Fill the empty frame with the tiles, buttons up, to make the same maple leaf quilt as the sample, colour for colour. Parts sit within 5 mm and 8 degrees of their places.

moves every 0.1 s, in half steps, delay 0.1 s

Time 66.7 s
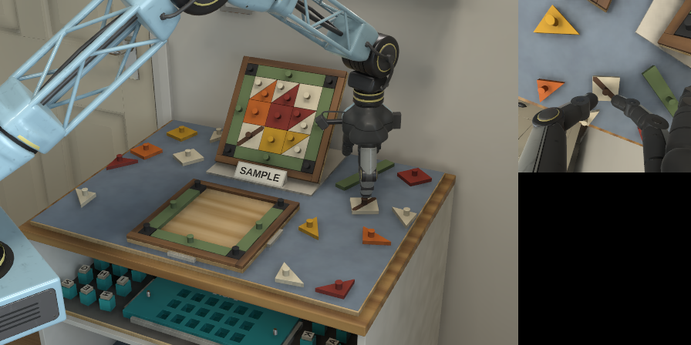C528 R549699611500600500503500600021t500477676i530622659m500521678r470625657e472571547

R501536506
R501542506
R498532501t500501500i500502498
R499518498t500505500m500496500
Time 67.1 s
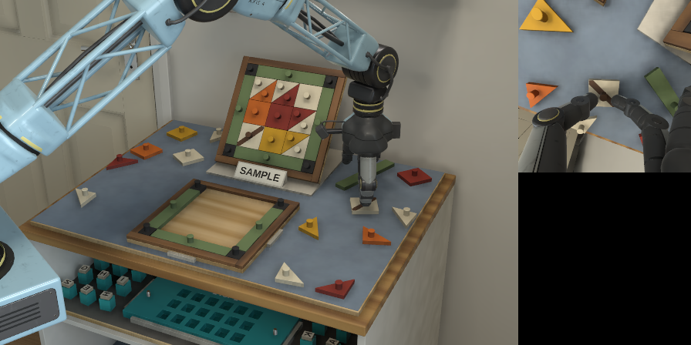C528 R549705612500600500503500600020t500477676i530622659m500521678r470625657e473574548

R500510500
hold
Rt500505500m500496500
Rm500496500
R498502501t500499500
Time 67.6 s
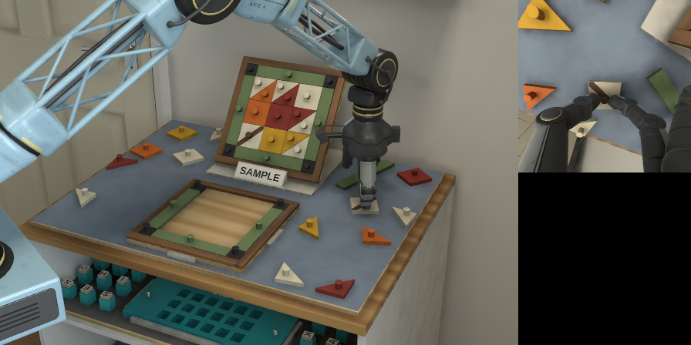C528 R549707611500600500503500600011t500482676i530621660m500516678r470625657e474575549

R498492501t500501499m500498499
R498478501t500503499i500500499m500496498r500494505
R499462498i500498502r500493506
R498454490t500504499i500497503r500493506
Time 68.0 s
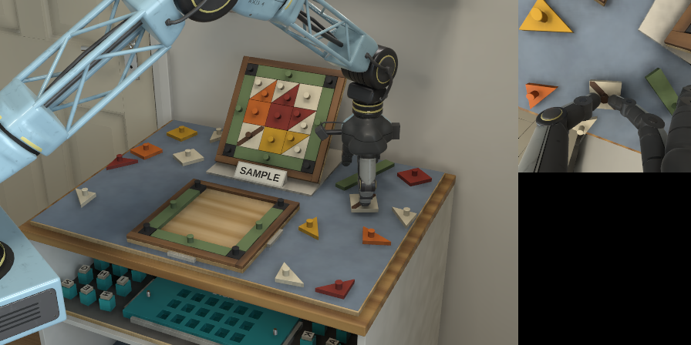C528 R549704612500600500503500600010t500482676i530620662m500515677r470622659e473574549

R488456475500504500500i500498502r500492506
R472460458500508500500m500496499r500492506
R440474446500510500500i500498501
R411490444500514500500r500494504
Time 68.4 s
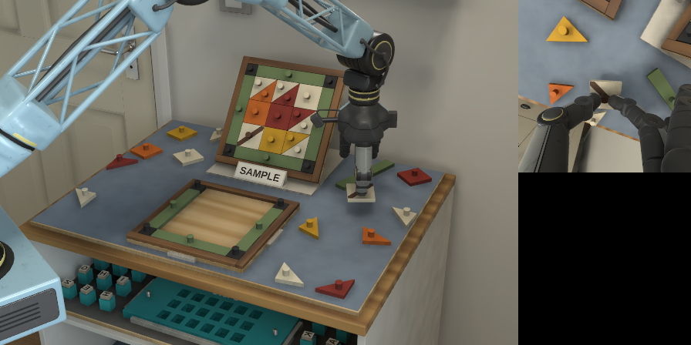C528 R543695604501600500508500600010t500482676i530615665m500516678r470612667e467563543

R387500451501516502500
R376500460501516502500
R369498470499516503500
R366498478499516503500
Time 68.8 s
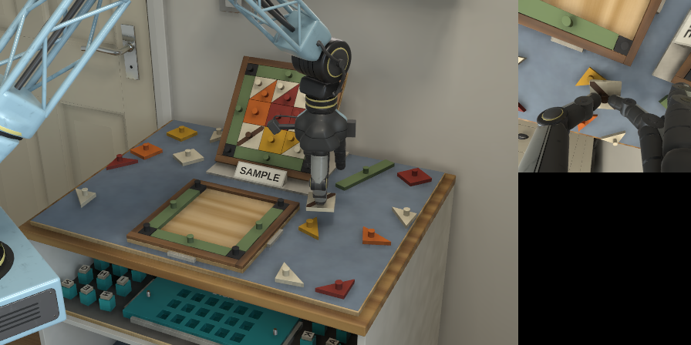C528 R518695595501600501519499598010t500482676i530610669m500515678r470609669e452549538

R366500482499516503500
R367500484498516501500
R367502488498516501500
R364502492499516503500
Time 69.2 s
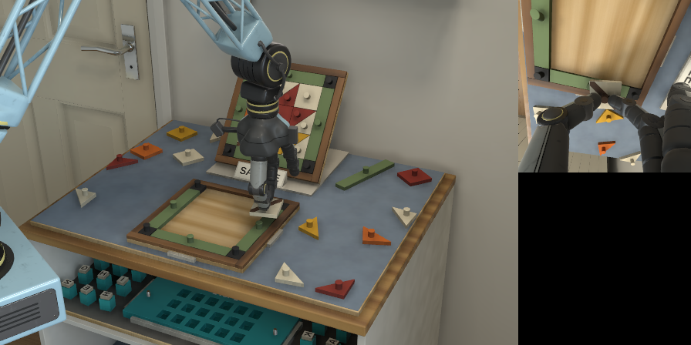C528 R491695592501600500531499595010t500482676i530610669m500515678r470609669e436539537

R365504494499518503500
R369506497501516502500
R383506499501514502500
R403506499499512503500
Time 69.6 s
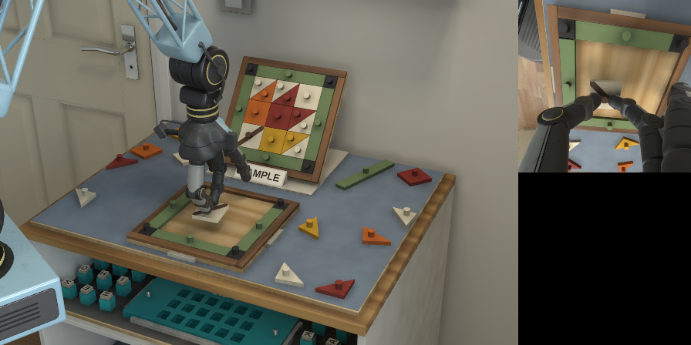C528 R464696591501600500541499591010t500482676i530610669m500515678r470609669e422533537

R431504499499508503500
R456504500501506502500
R479502498
hold
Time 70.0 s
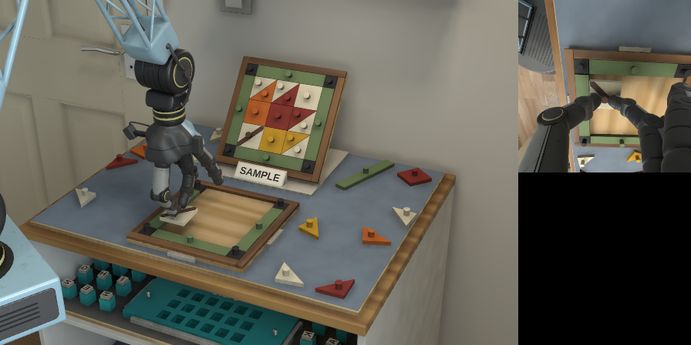C528 R454697590501600500546499589010t500482676i530610669m500515678r470609669e417531537

hold
R501500502
hold
hold
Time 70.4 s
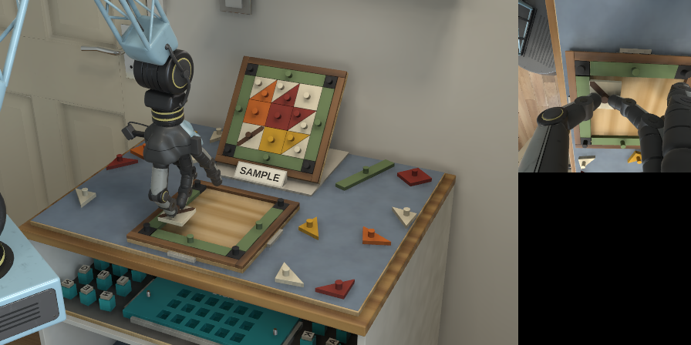C528 R454697591500600500546500589010t500482676i530610669m500515678r470609669e417531537

R502514499
R502526499
R502532499
R499526498
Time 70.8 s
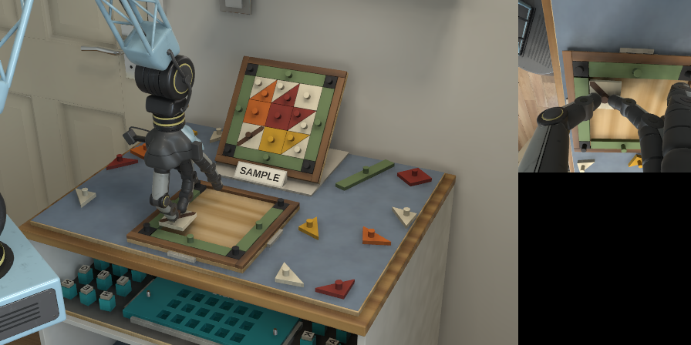C528 R454701591500600500546500589010t500482676i530610669m500515678r470609669e420533540

R494516496
R489508496
R492504497
R497504497
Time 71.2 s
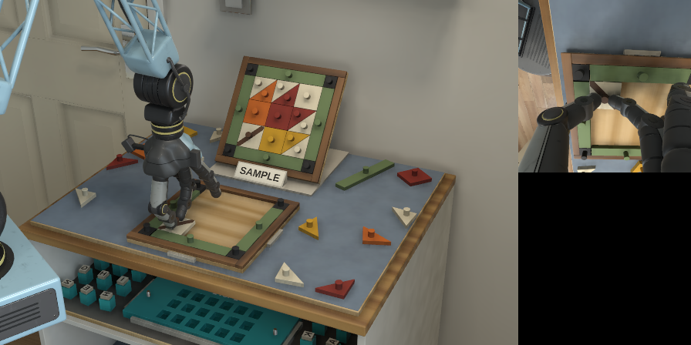C528 R453704590500600500546500589010t500483676i530610669m500516678r470609669e421534542

R499504498
hold
hold
Rt500501500i500503498m500497499
R500502500t500499500i500501500m500499500
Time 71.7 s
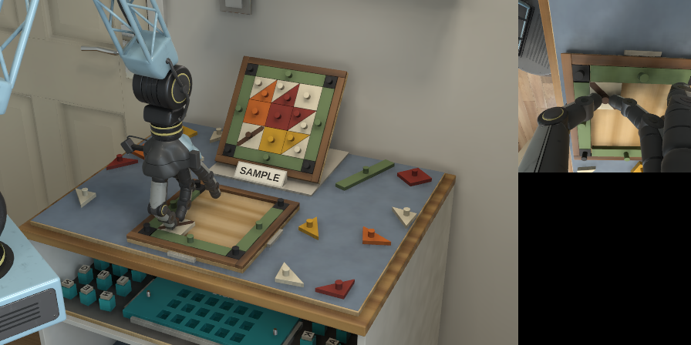C528 R453704590500600500546499589010t500483675i530610669m500517678r470609669e421534542

Rm500501500
hold
Rt500498500i500499501m500501500
Rt500498500i500497502m500502500
Rt500495500i500498502m500503500
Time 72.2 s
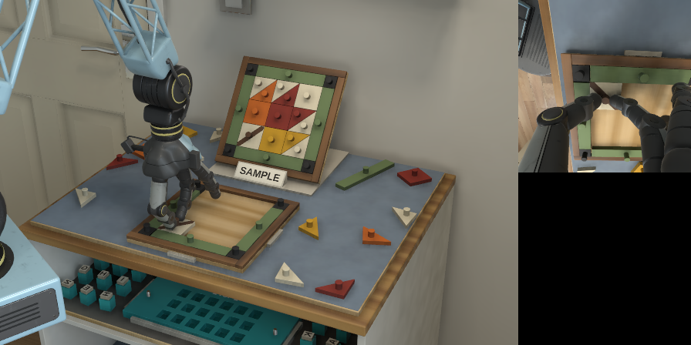C528 R453704590500600500546500589012t500483675i530610669m500518678r470609669e421534542

Ri500500501m500504500
Rt500495501i500501499
Ri500502499m500503500
hold
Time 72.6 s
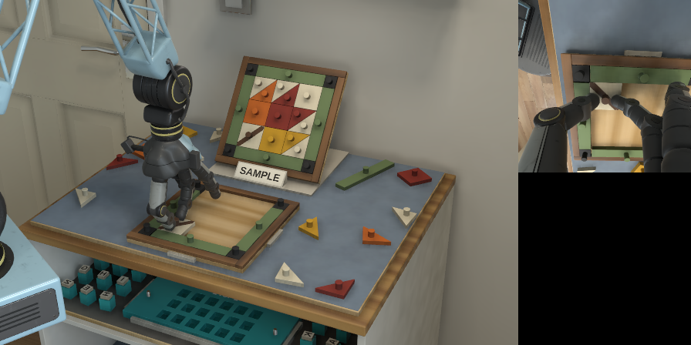C528 R453704590500600500546500589019t500479675i530604673m500521678r470609669e421534542

Rm500499500
hold
hold
R500494500
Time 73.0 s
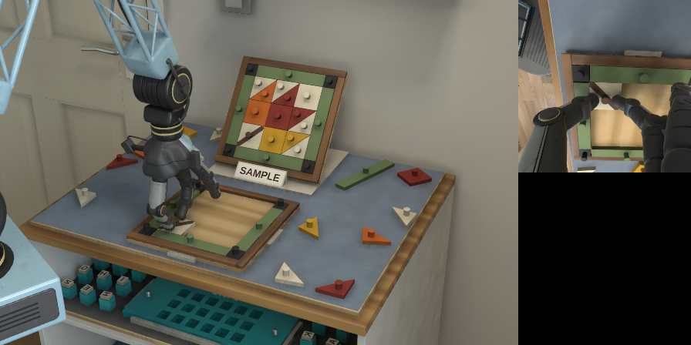C528 R453704590500600500546500589019t500479675i530610669m500521678r470609669e421534542

R500480500
R502470499t500499500i500504497r500504497
R505466496i500509493r500510493
R515474489i500510492r500513491
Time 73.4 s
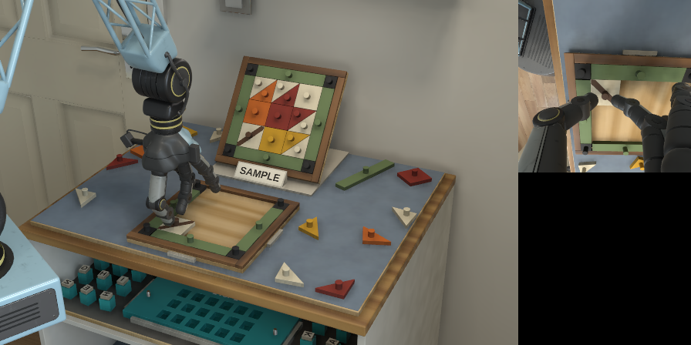C528 R453700590500600500546500589020t500477676i530611668m500521678r470610668e419532540

R529486478i500510492r500511492
R549498462i500507494r500507494
R570500446i500505496
R585500432i500502498r500502498
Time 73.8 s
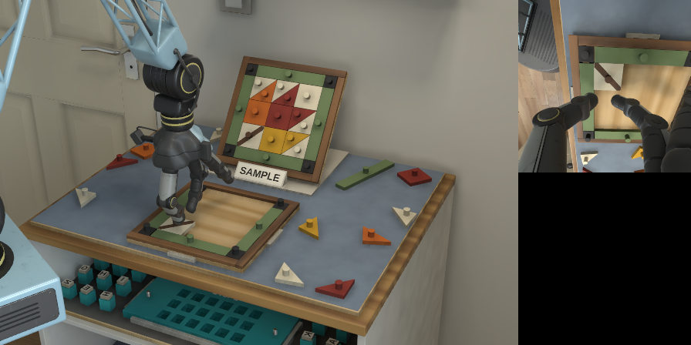C528 R460697584500600501546500589020t500477676i530623659m500521678r470622659e419531535

R595500423
R597500423497500499500
R597500423i500501499
R597502423
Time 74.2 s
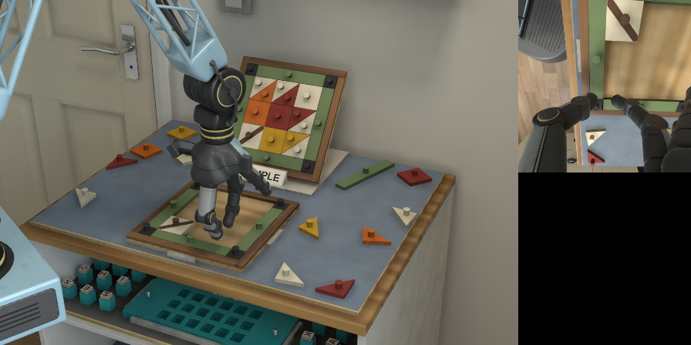C528 R481697567500600500546500589020t500477676i530624657m500521678r470624657e429533527

R598504422
R590504428
R577504438
R560504453
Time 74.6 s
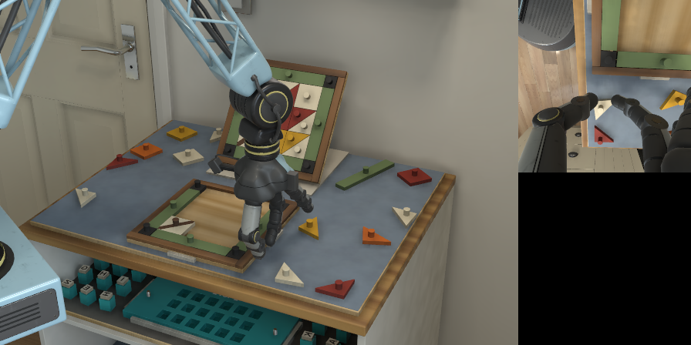C528 R500698553499600500546500589020t500477676i530624657m500521678r470624657e438536521

R542504467
R523504483
R508502494
R502500499
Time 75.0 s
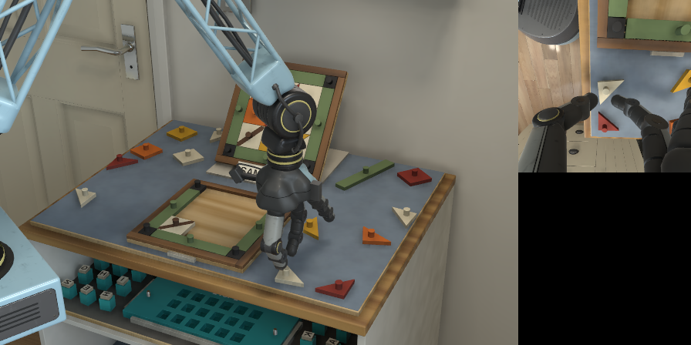C528 R506699548500600500546500589020t500477676i530624657m500521678r470624657e442538519

hold
hold
R498518505
R498536510t500501500m500498500
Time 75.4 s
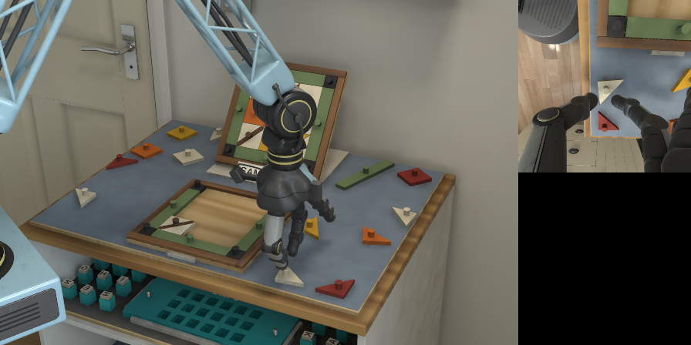C528 R506700549500600500546500589020t500477676i530624657m500521678r470624657e442538520

R499542507t500504500m500495500
R499532503m500495500
R500518500t500504500m500495500
Rt500504500m500495500
